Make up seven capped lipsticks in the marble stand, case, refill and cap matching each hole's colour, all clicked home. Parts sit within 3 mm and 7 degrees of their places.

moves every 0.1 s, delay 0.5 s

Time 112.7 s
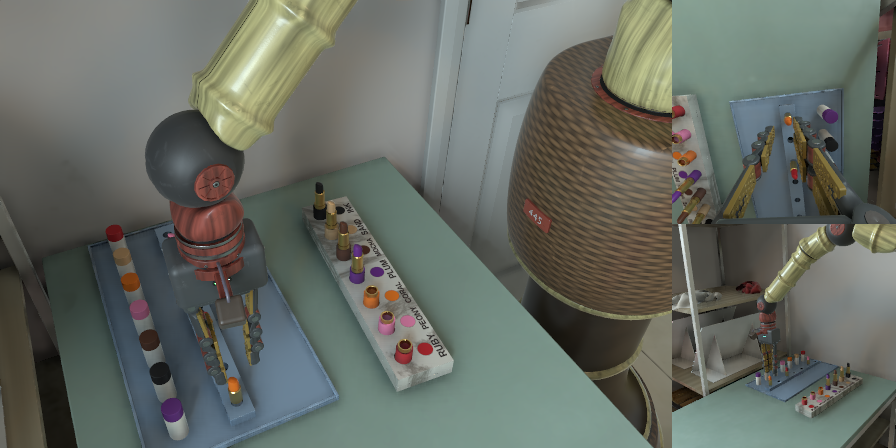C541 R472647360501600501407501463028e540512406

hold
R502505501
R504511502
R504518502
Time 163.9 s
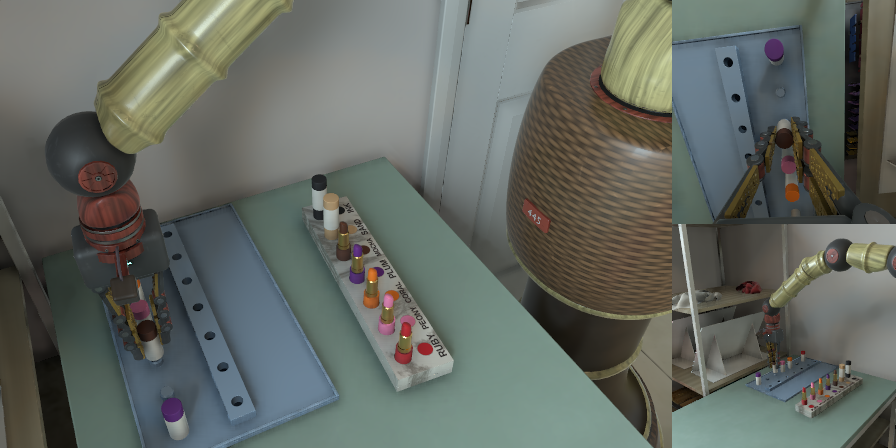C541 R443655377500600500407500463021e525532414

R543487531
R543487531
R544489532
R544490532
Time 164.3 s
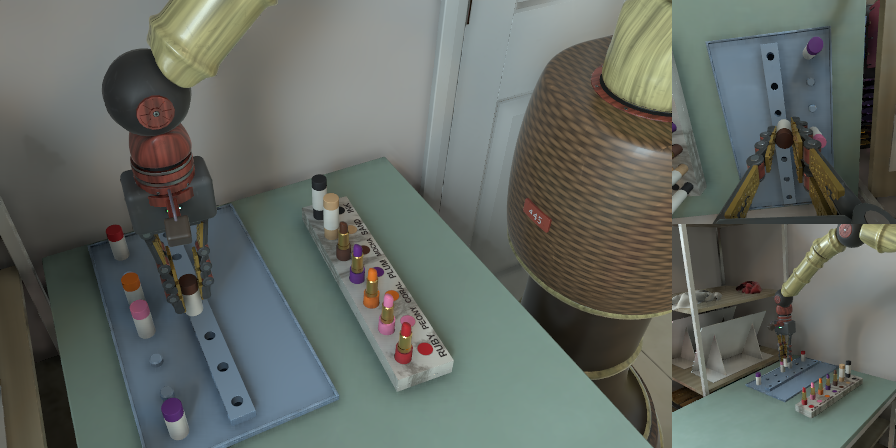C541 R457644387499600500407499463021e534513420

R544491532
R544492531
R541495529
R536496526
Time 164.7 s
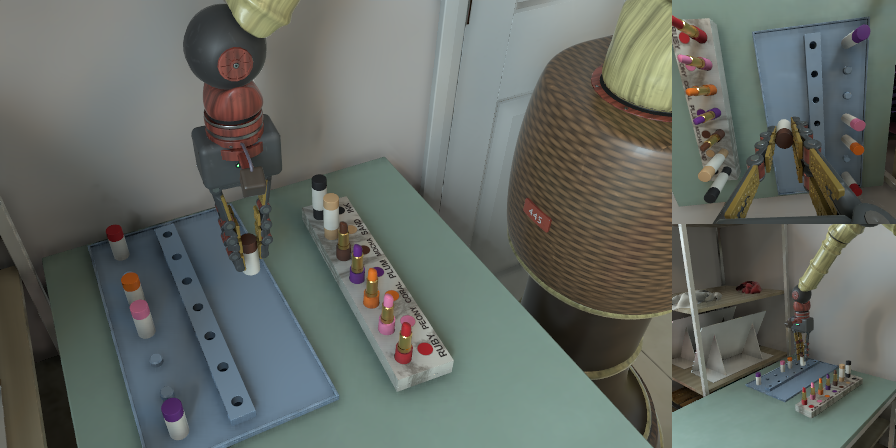C541 R475639400499600500407499463021e544498427

R527499520
R517500513
R509501506
hold
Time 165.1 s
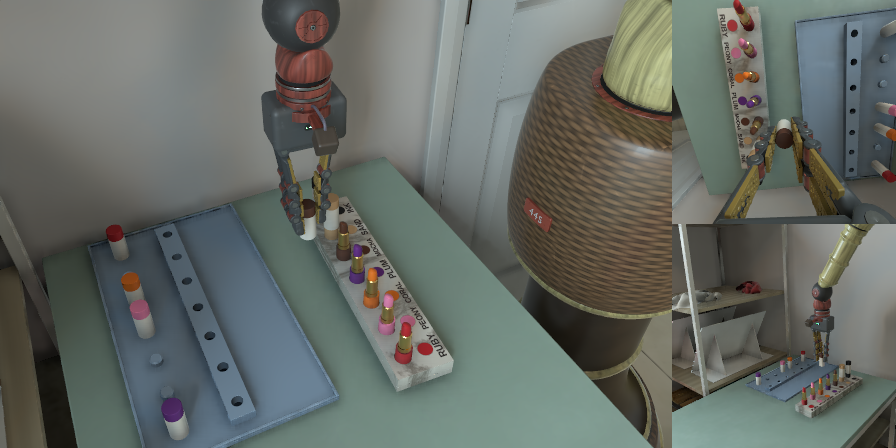C541 R494636414499600500407499463021e556487435

hold
hold
R501503501
R501508501
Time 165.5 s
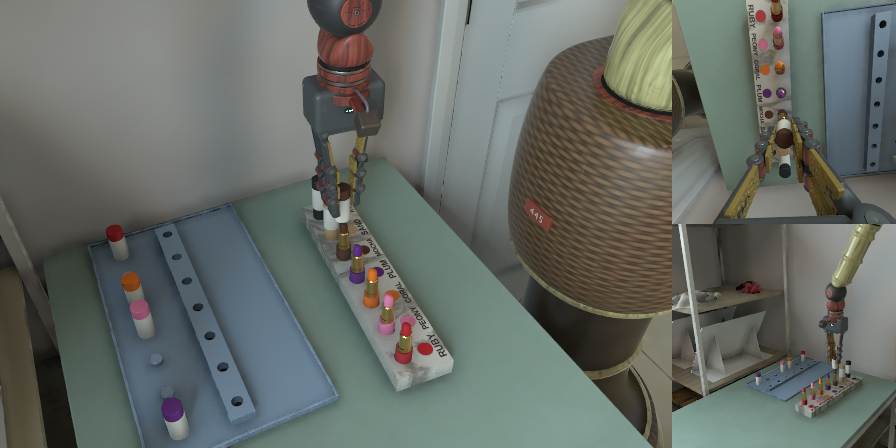C541 R504636421500600500407500463021e562482439

R500514501
R500517501
R501519501
R501517501
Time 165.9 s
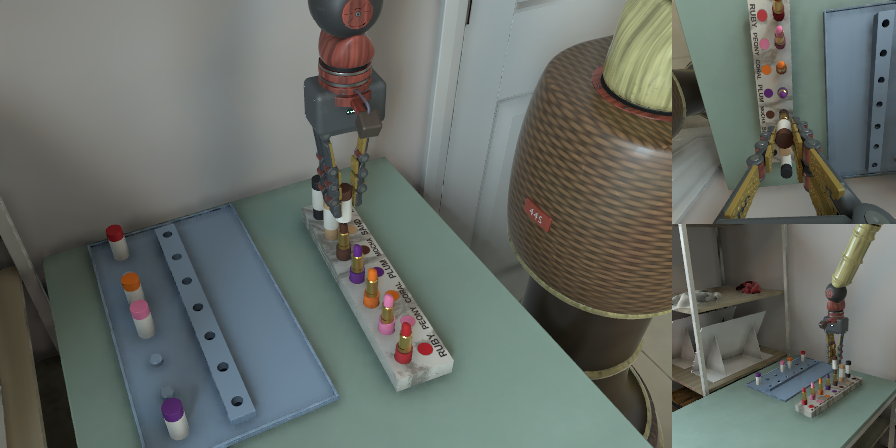C541 R504636421500600501407500463021e562482439

R501511501
R501507501
R501505501
R501504501
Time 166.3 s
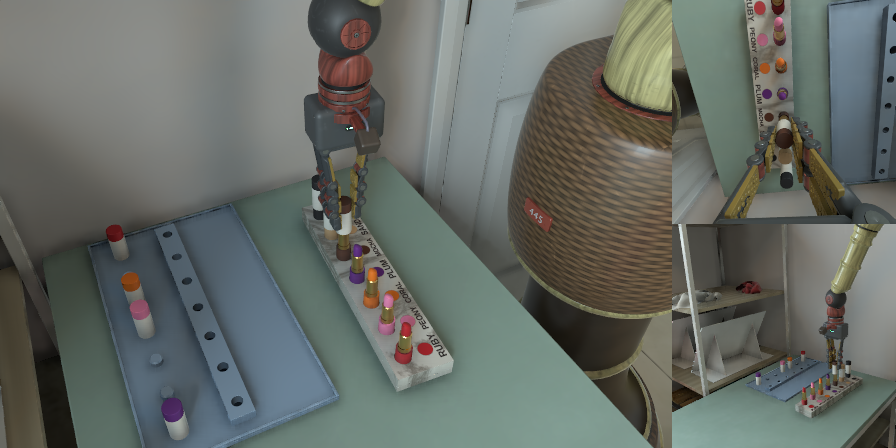C541 R504644421500600501407501463021e559486438

R500502500
hold
hold
hold
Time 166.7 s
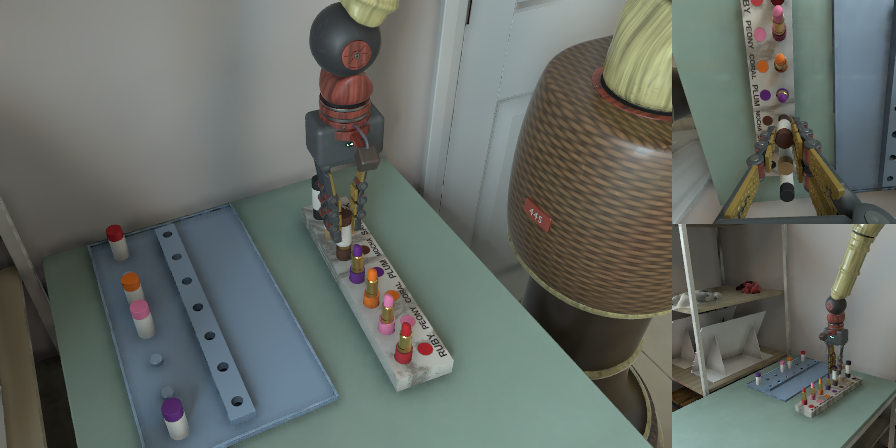C541 R504649421500600501407500463021e555489437

R501502501
R501505501
R501507501
R502510501
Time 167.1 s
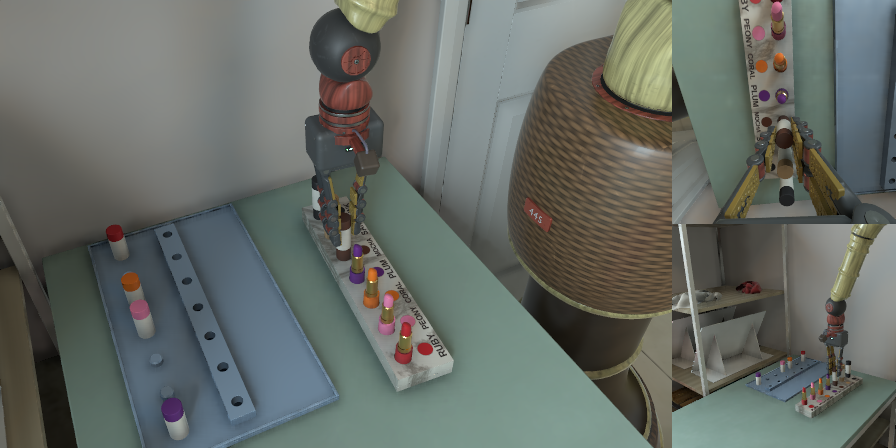C541 R504650421500600501407500463021e554491437

hold
R502510501
hold
hold
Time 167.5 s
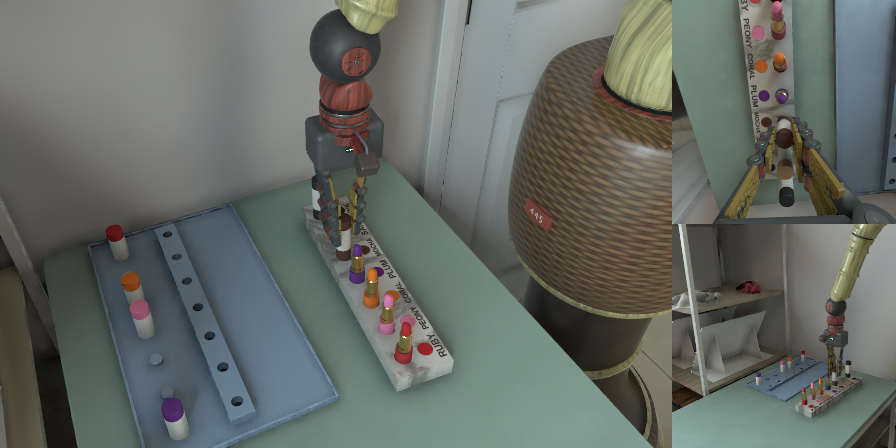C541 R504650421500600500407500463021e554491437

R502504502500500500513
R502500502
R502499502
hold
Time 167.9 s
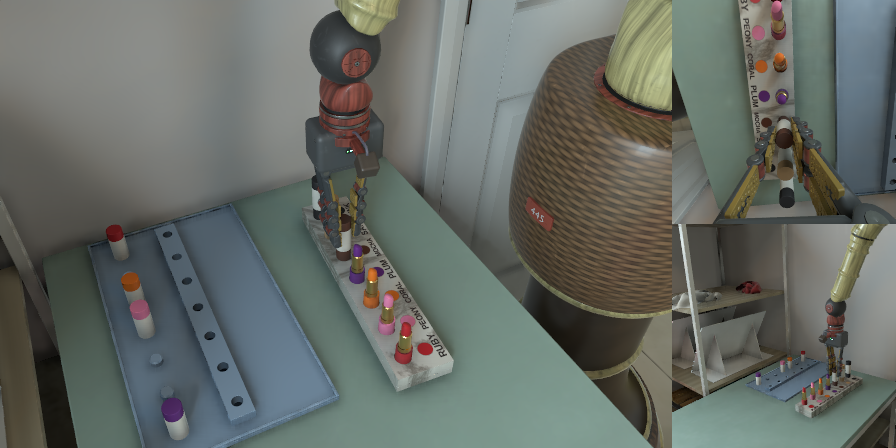C541 R504651421500600501407500463021e553491436

R502498501
hold
hold
hold
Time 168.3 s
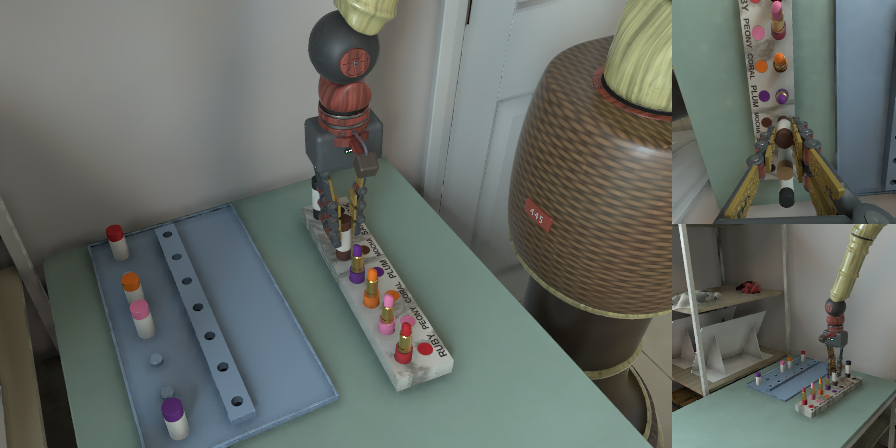C541 R504651421500600501407501463022e554491437

hold
hold
hold
hold
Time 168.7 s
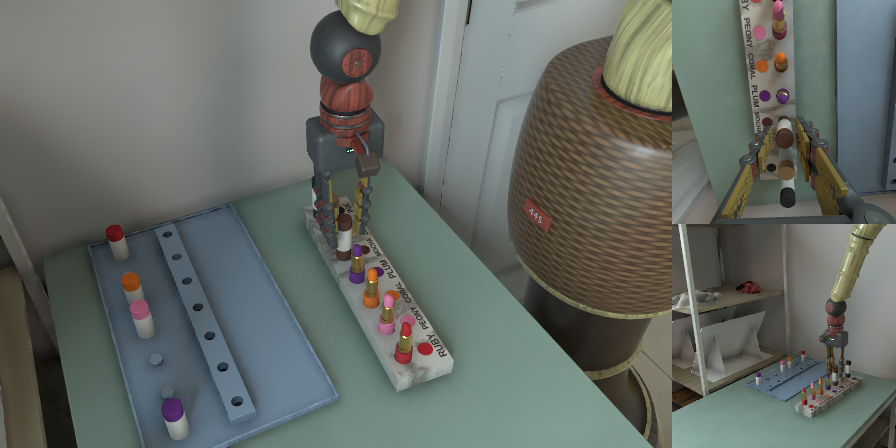C541 R504651421500600501407500463034e554491437

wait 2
R501489500
R500478500
R500469500
R498468498
R490474487
R481482475
R473489464
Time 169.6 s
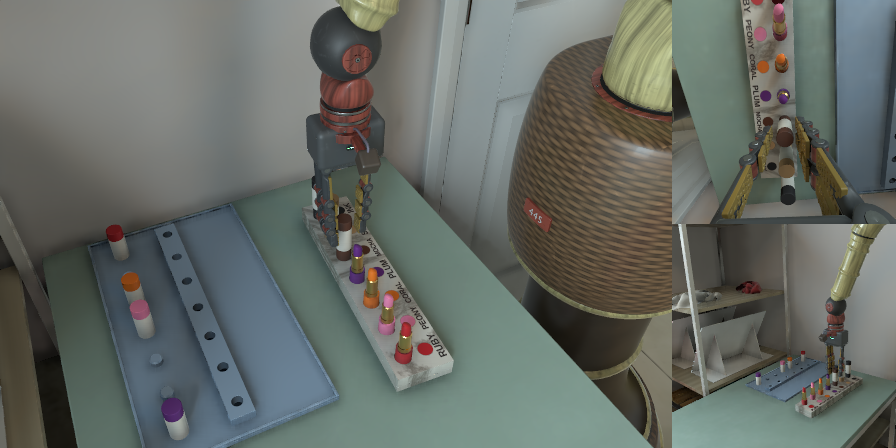C541 R504648421500600501407500463034e555490437

R471493459
R469496458
R470498458
R470500458
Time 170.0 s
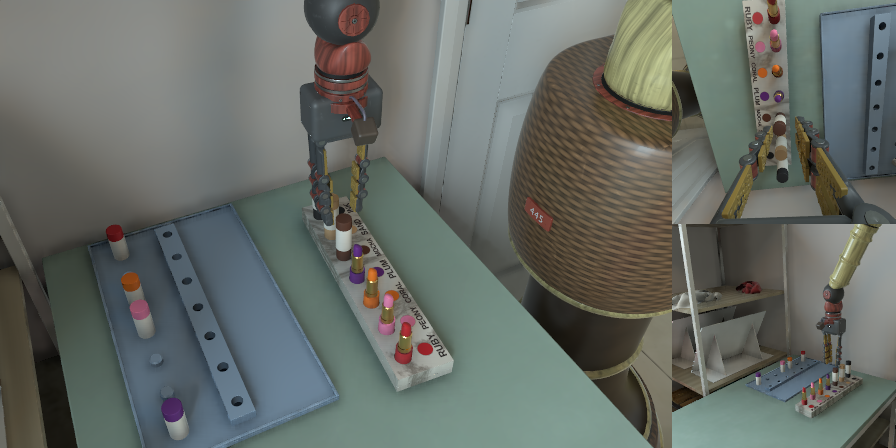C541 R502637417500600501407500463034e561484438

R469501458
R469503458
R469504458
R469506459
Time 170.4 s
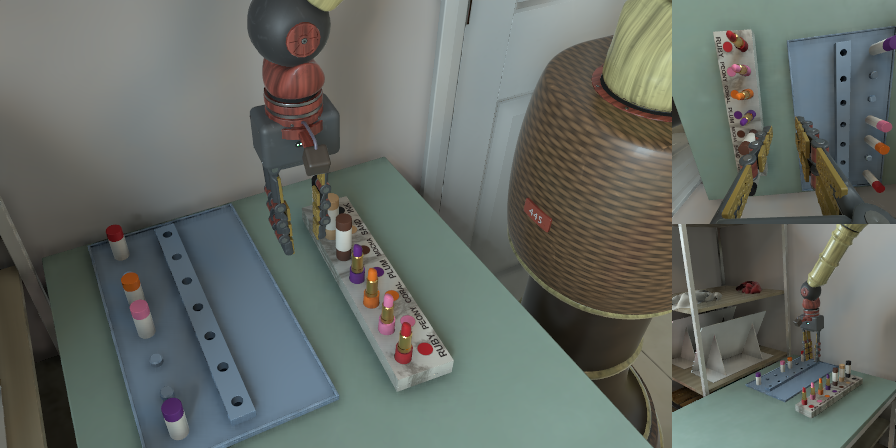C541 R489634399501600501407501463034e555488430

R469508459
R470511459
R471514460
R474518466
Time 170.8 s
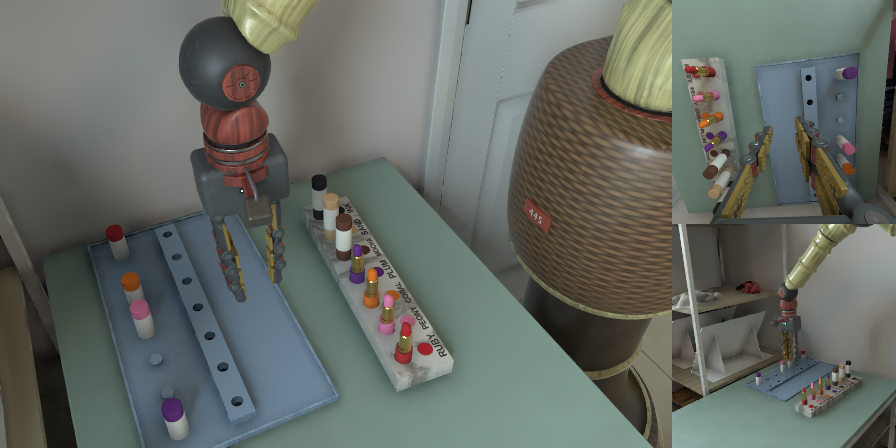C541 R475636380501600502407501463034e547498419

R479520472
R487519483
R494515492
R498507499
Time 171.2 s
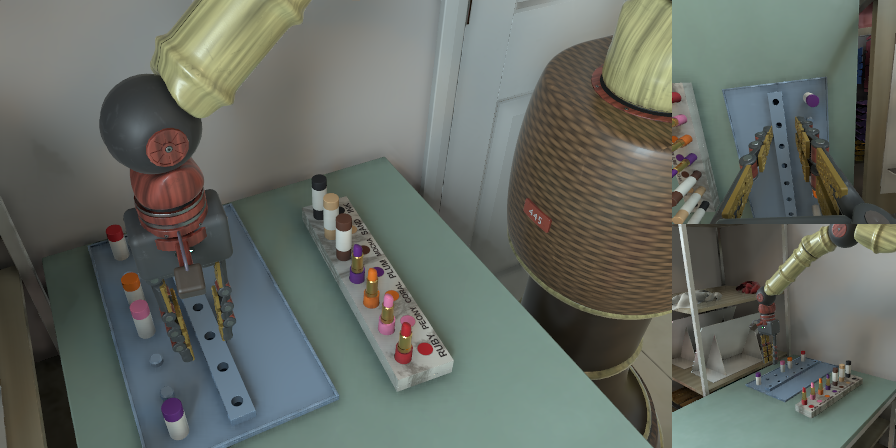C541 R462640362501600502407502463034e539513409

hold
hold
R501499502
hold
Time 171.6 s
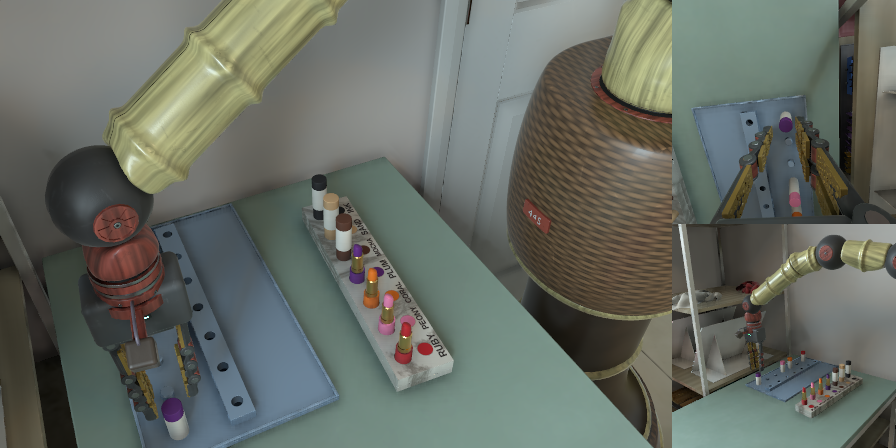C541 R454650351501600502407502463034e532531401

hold
hold
R501498503
hold
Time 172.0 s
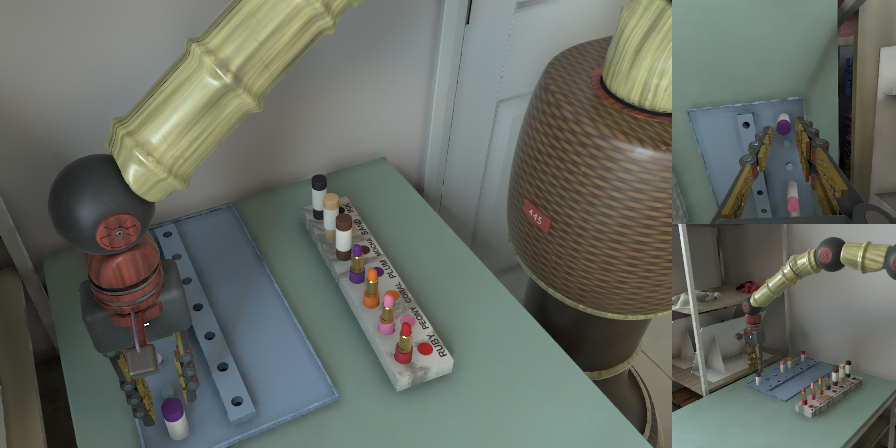C541 R454650351500600501407501463034e532531401

hold
hold
R501509501
R502519501499500500465
R502524502
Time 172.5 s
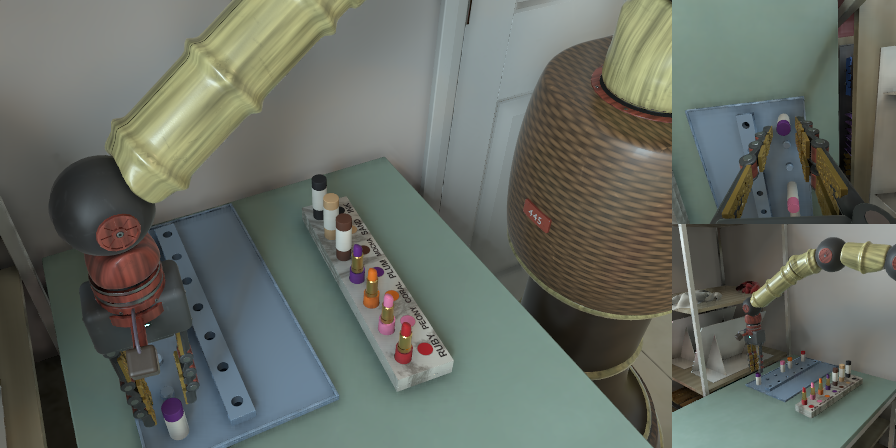C541 R454651351500600501407501463034e532531401

R500518501
R501510502
hold
hold
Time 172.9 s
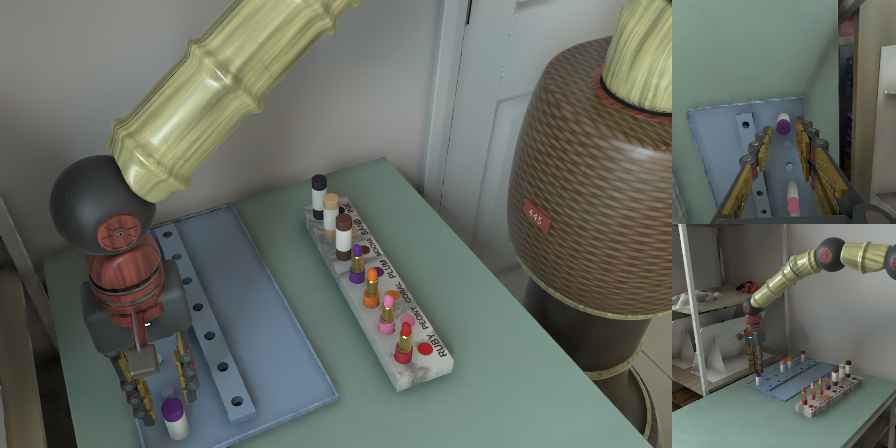C541 R454652351500600501407500463034e532532401

hold
hold
hold
R501498501
